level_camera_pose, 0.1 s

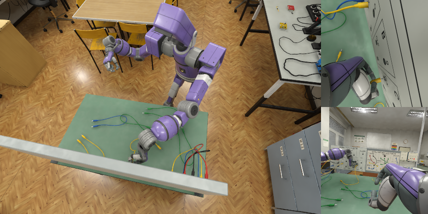R -345 786 736, 38 75 -54, -36 -42 -83, 10, tips 18 30 106, 18 65 108, 6 44 74, -10 40 66. L -196 853 141, -84 47 -27, -50 -86 7, 0, tips 16 -35 106, 18 -55 109, 7 -45 62, -10 -44 55. Base. Camera 1018, -4 87 49, 100 4 0
R414697434538575446464458417010t500500500i500500500m500500500r500500500 L451713285416547473450414507000t500500500i500500500m500500500r500500500 B500500500

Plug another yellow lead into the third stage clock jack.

R414697434538575446464458417009 L451713285416547472450414506000t501488493i503513491m500499499
